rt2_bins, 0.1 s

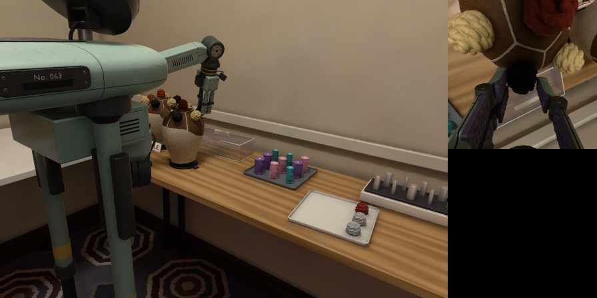R 752 202 239, 12 28 -95, 27 91 30, 37. Base. Camera -214 -633 518, 75 56 -34, 61 -79 3

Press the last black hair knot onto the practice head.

0 130 126 133 128 128 128 200 128 128 128
